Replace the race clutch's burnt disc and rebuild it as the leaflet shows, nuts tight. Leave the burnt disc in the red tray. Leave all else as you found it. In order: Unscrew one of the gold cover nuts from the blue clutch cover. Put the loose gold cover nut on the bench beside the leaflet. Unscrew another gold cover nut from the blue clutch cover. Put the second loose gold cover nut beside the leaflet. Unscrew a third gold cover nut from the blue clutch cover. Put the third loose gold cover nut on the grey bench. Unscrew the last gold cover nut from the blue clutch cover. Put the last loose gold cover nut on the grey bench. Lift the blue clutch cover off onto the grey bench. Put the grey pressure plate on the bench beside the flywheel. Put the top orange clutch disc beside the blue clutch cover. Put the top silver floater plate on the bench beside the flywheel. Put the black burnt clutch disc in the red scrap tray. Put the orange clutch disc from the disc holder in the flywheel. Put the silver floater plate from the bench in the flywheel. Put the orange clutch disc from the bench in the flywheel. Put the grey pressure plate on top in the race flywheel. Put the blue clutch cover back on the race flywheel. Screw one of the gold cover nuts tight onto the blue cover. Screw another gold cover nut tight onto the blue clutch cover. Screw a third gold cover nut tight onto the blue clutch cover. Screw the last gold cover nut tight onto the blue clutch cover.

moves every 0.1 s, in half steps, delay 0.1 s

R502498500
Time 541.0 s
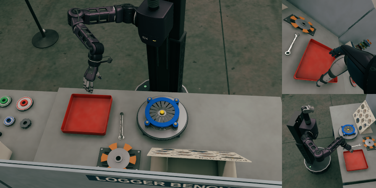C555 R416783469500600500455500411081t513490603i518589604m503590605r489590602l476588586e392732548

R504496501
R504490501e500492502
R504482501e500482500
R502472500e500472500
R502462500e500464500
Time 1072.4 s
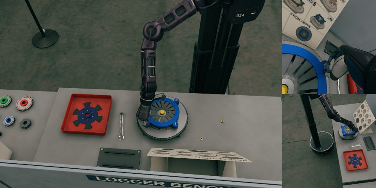C555 R484803419500600500465501406004t516527591i516548591m505538552r492536547l482535543e499717492

R503504501
R503504501t500505498
R503504501
hold
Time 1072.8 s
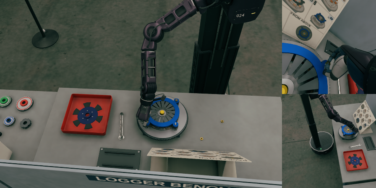C555 R484804419500600500465501406004t516527591i516549591m505538552r492536547l482535543e499718492

R503502503
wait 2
R505502502t500502499i501497499
R506502504t500500501i500499500
Rt500498500i500502500
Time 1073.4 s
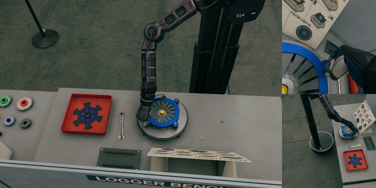C555 R484805419500600500465500406004t516527591i516549592m505538552r492536547l482535543e499718492

Rt500496501i499504500
Rt500496500
Rt500498500
Ri500502500
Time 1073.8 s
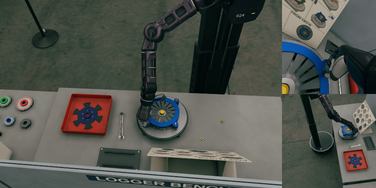C555 R484805419500600501465501406009t516523591i515553592m505538552r492536547l482535543e499718492

Rm500499504r500499504l500500502
Rt499501500m500498506r500499503l500499503
R512500504m500499506r500498504l501498505
R528500511m500500505r500499504l500499503
R520500518m500501504r500499504
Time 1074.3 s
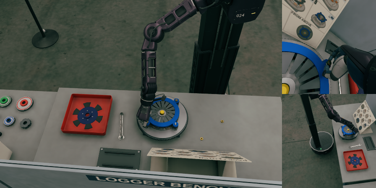C555 R485805419500600500465501406009t515524591i515554592m505536558r492534550l482534546e499718492

R485498523r500501503l500500501
R460498508m500500502r500500502l500500501
R456500485i499498499
R484500468l500500501
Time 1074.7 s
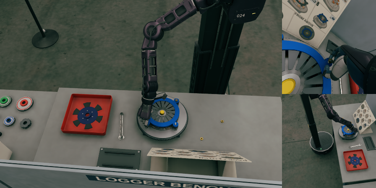C555 R485805421500600500465501406011t515524591i515558593m505537562r492534555l482534548e499717494

R525496463i500498500
R549498488i500499500l501499501
R548498518t502502499
R520498535498502501500t504503498i500501500
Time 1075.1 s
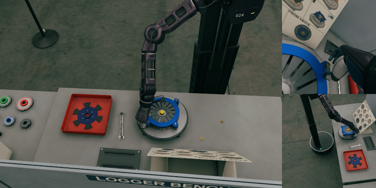C555 R486805418501600500465501406010t513523592i515554591m505536562r492534555l482533549e500719492

R477498536t501501499
R458498514
R456502485
R484500468i500496499
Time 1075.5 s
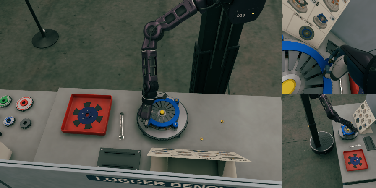C555 R483805421500600500464500407010t515524590i515557592m505536562r492534555l482533549e499717492

R525496465i500498500
R549498488i500499500l500500501e504506500
R548498518
R521496533t504502499
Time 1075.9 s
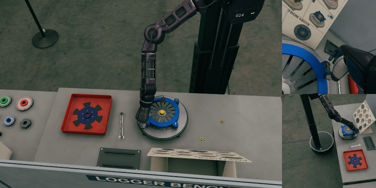C555 R486805418500600500464500407010t513523591i515554591m505536562r492534555l482533550e500718491

R479498536t501501500
R458500514
R456502486
R482500470
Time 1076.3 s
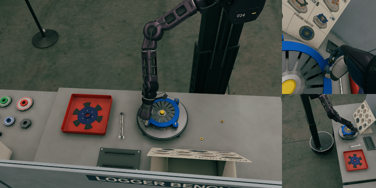C555 R483805421500600500464500407010t515524590i515556592m505536562r492534555l482533550e499716491

R525496465
R546498487
R548498518
R521498533
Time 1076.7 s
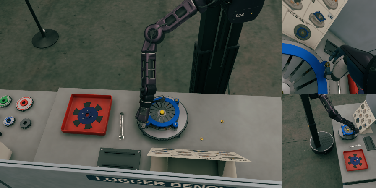C555 R484805418500600500464500407010t511522591i515554591m505536562r492534555l482533550e500718489

R479498536
R460500513
R456502486
R482500468
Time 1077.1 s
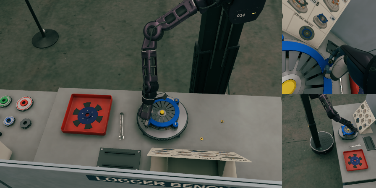C555 R485805421500600500465500406010t515524591i515558592m505536562r492534555l482533550e498716492

R525496465
R547498489
R548498518
R521498533
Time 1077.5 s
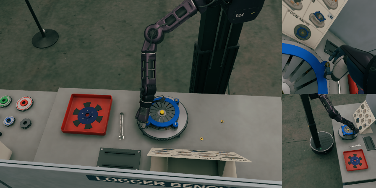C555 R484805418500600500464500407010t511522591i515554591m505536562r492534555l482533550e500717489

R479498536
R458500514
R456502486
R482500468
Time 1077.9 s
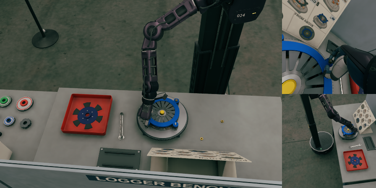C555 R483806421500600500464500407009t515524591i515556592m505536562r492534555l482533550e499716490

R525498465i499499500e512506470
R546498487e502504499
R549498518i500501500
R523498532t505502499i500501500
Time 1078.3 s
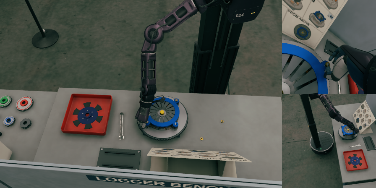C555 R484806418500600500464500407010t510523591i515554591m505536562r492534555l482533550e500716488

R479498536
R458498514t501500500
R456500486t499500500i500499500
R482500468i499496499
